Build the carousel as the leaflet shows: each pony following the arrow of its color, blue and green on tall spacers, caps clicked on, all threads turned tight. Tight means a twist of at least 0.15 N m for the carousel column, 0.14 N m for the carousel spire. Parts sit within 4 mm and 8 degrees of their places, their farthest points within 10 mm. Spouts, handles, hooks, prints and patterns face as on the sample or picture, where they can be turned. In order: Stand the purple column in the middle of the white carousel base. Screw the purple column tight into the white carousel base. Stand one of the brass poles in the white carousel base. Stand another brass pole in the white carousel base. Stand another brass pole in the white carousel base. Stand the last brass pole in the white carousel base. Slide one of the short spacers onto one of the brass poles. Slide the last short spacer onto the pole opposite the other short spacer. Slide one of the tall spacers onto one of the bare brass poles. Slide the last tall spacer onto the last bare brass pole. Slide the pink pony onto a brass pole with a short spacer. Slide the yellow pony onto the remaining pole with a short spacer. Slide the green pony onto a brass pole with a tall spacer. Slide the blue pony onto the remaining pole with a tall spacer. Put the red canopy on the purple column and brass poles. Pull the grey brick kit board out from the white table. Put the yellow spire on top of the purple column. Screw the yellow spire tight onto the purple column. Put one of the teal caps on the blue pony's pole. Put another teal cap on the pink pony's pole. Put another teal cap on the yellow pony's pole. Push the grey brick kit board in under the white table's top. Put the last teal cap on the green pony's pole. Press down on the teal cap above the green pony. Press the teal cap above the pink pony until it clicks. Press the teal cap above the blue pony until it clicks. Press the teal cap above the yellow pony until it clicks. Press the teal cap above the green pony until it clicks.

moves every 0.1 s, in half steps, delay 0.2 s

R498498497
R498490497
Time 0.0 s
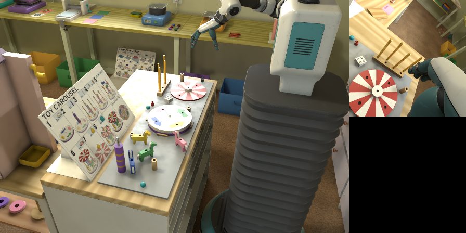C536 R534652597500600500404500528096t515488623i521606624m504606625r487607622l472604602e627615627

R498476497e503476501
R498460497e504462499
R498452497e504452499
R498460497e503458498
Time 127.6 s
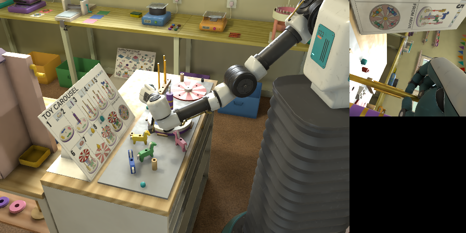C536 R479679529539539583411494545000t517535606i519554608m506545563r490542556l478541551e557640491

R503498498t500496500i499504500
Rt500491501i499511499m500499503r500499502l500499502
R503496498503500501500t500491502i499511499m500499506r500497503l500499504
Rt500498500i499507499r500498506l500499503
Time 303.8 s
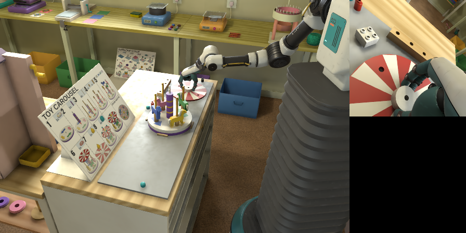C536 R516711602500600500404500530036t515520625i524571626m507571626r490540566l479539560e617653577

Rt501521495i499488497m499489497r500500497
Rt501521494m499489496l501500497
R501496497t502522494i499487497m499488496r500500497
Ri498488497r500500497l501501497
hold
Ri498489497r500500497l500500498
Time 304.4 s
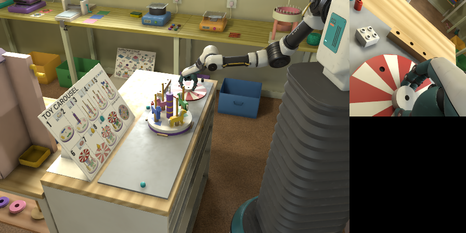C536 R516711602500600500404500530033t515521624i525569625m506570625r490540562l479539557e617653577

Rl500500498
Rr500501497l500500498
hold
R499496498l500501498
hold
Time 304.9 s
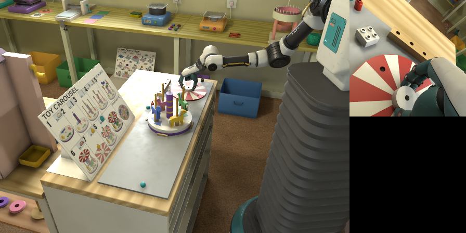C536 R516711602500600500404500530033t515521624i524569625m506569625r490541558l479540553e617653577

Rr500501499
R501496497
R501492497
R502472496r499501499l500501499
R497448492
R488424475501502502500
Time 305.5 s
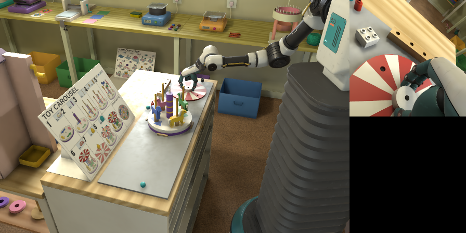C536 R516711602500600500405500530033t516521624i524569625m506569625r490542557l478541551e617653577

R480410456500504500500
R474404443500506500500
R470404438502506499500
R471406435501506497500
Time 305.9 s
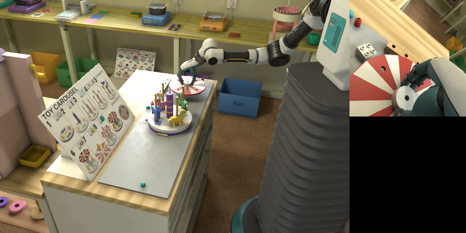C536 R513696596500600500405500531033t516521624i524569625m506569625r490542556l478542551e615652577

R469404436499506498500
R470404438499506498500
R472408437502506499500
R472412430502508499500t500522494m501489496r500501500
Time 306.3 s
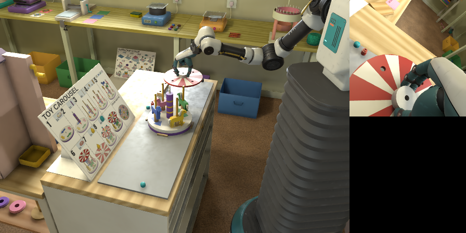C536 R506677583501600500407501536033t516521624i524569625m506569625r490542556l478542551e604653567

R473420420500508500500
R473436410500510500500
R474454400500512500500
R475474394500514500500
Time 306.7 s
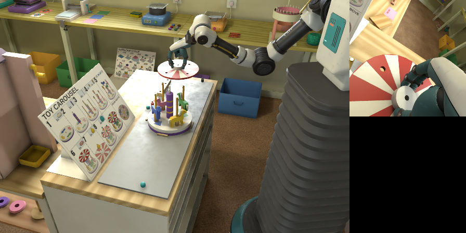C536 R500661568501600500409501541033t515521624i524569625m507569625r490543556l478542551e590651549

R477488390499514503500
R480498395499514503500
R484502405499514503500
R489512433
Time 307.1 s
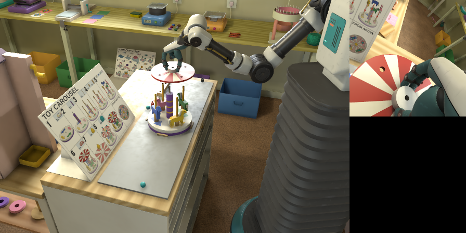C536 R494657546500600500414501550033t515521624i524569625m507569625r490543556l478542551e584647525

R494522463500504500500
R501516487
R502504496
hold
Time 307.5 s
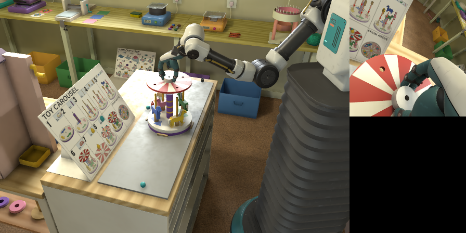C536 R492661534500600500417500555033t515521624i524569625m507569625r490543556l478542551e585646518

hold
hold
hold
hold
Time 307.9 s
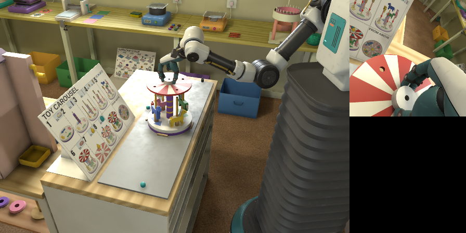C536 R492662534500600500417500555033t515521624i524569625m507569625r490543556l478542551e585646517

R503494498
hold
Rt502522494
hold
hold
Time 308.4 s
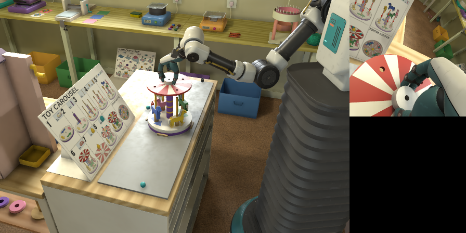C536 R492662534500600500417500555033t515521624i524569625m507569625r490543556l478542551e585646517

R503500498501504502500
R506508498
R506514498
R503512498
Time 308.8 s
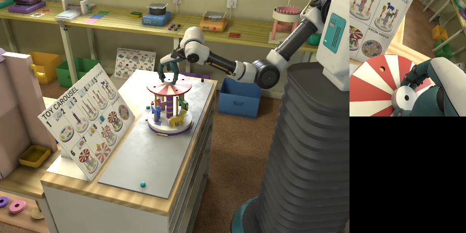C536 R492663534500600500418500557033t516521624i524569625m507569625r490543556l478542551e586647517

hold
hold
hold
hold
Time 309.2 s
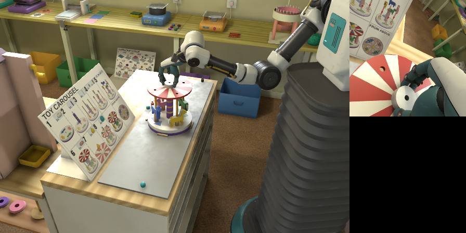C536 R492666534500600500418500557033t516521624i524569625m507569625r490543556l478542551e587648517

R503494498
R503500498
R503512498
R502518499502498499500
R502520499502494499500
R502516499500492500500
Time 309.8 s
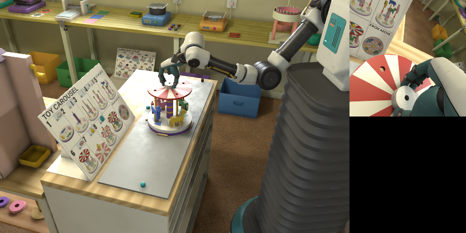C536 R492668534500600500418500557033t516521624i524569625m507569625r490543556l478542551e588648517

R503514498500490500500
R503506498500490500500
hold
hold
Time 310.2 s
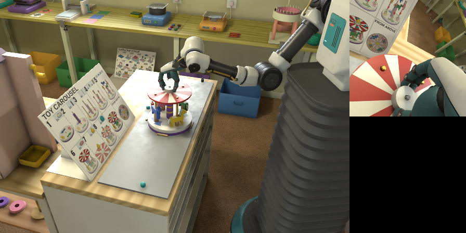C536 R492672534500600501414500551033t516521624i524569625m507569625r490543556l478542551e589650519

R502494499
hold
hold
R503496498t501517496i498491498m500492497
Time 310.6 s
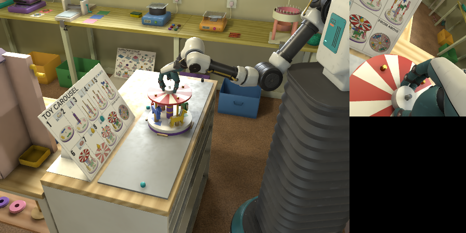C536 R492673534500600500413500550033t516521624i524569625m507569625r490543556l478542551e589650519

Rt500506499i499497499m500497499
Rt500499500i500501500m500501500
Rt500497500i500503500m500503500
Rt500495500i500505500m500505500
Rt500490500i500513500m500512500r500498503l500498504
Rt500493500i500510500m500510500r500497504l500499503
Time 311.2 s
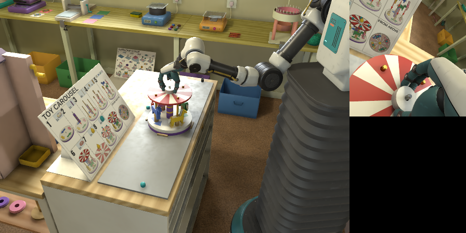C536 R492673534500600500413500550039t516518624i524572625m507573625r490543556l478542551e589650519

Rt499497500m500506500r500499505l501498506
Ri499501500r500499503l501499503
Rl500500502
R502494499m499500500r500500502l500500502
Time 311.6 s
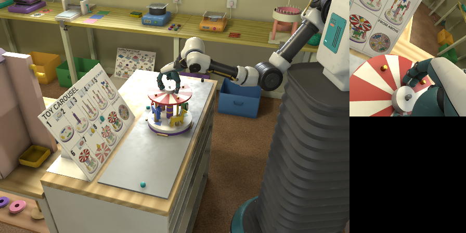C536 R492673534500600500413500550055t515512624i524582625m507582625r490541561l478539556e589650519

R502478499r500500502
R502460499r500500502
R501454497r500500502l501500502
R502460496r500500502
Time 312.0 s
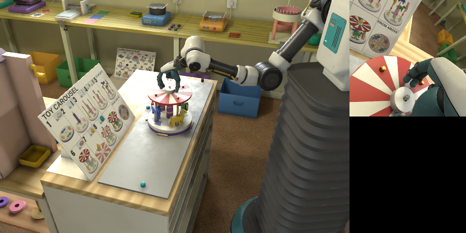C536 R492669534500600500413500550055t515512624i523582625m506582625r490540563l478539558e588649519

R503474498r500500502
hold
hold
hold
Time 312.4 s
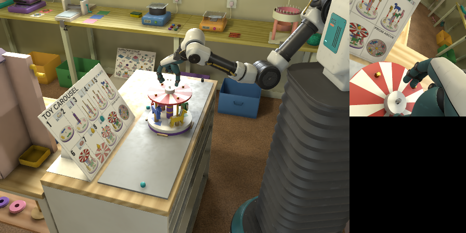C536 R492664534500600500413500550055t515512624i523582625m506582625r490540566l479539559e586648518

Rt500499500i500501500m500499500
Rt500494501i498507501m499488495
Rt500486501i495516501m499470479
Rt500480499i494518499m500465461
Rt501482498i494516497m501476458
Rt500489498m501491471
